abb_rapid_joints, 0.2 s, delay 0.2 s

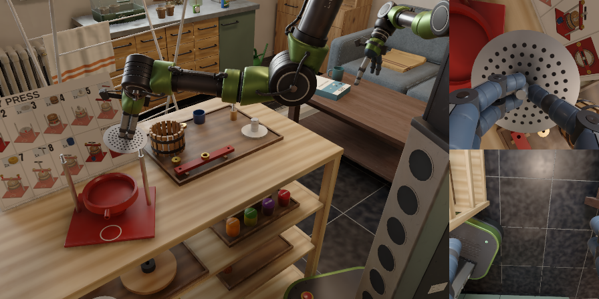R joints 7 27 56 33 -106 53, 595 -223 144, 5 2 -100, 52 -85 1, 126, tips 0 -75 146, 12 74 147, -12 74 147. L joints 72 9 87 43 -71 92, 319 700 184, 12 30 -95, 99 -10 10, 2, tips 0 11 144, 12 -7 146, -12 -8 146. Torso joints 816. Base. Camera -587 630 718, 80 -19 -56, -23 -97 0
T_ROB_R: MoveAbsJ [7.3,27.4,56.4,33.2,-106.2,53.3], vmax, fine, tool0;
T_ROB_R: g_MoveTo 126.1;
T_ROB_R: Set_thumb [0.0,-74.8,145.6];
T_ROB_R: Set_index [11.5,73.6,146.7];
T_ROB_R: Set_middle [-11.5,73.6,146.7];
T_ROB_L: MoveAbsJ [71.6,8.9,86.7,42.6,-71.1,91.5], vmax, fine, tool0;
T_ROB_L: g_MoveTo 1.7;
T_ROB_L: Set_thumb [0.0,11.3,144.4];
T_ROB_L: Set_index [11.5,-7.3,146.0];
T_ROB_L: Set_middle [-11.5,-7.8,146.4];
Set_torso [816.2];
Set_base [0.0,0.0,0.0];

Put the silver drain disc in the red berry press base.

T_ROB_R: MoveAbsJ [7.3,27.4,56.3,33.2,-106.2,53.3], vmax, fine, tool0;
T_ROB_L: MoveAbsJ [79.9,17.7,72.3,35.5,-71.7,96.5], vmax, fine, tool0;
T_ROB_L: g_MoveTo 0.0;
T_ROB_L: Set_thumb [0.0,2.3,140.8];
T_ROB_L: Set_index [11.5,-0.8,143.0];
T_ROB_L: Set_middle [-11.5,0.1,143.3];
Set_base [0.1,-0.1,0.0];
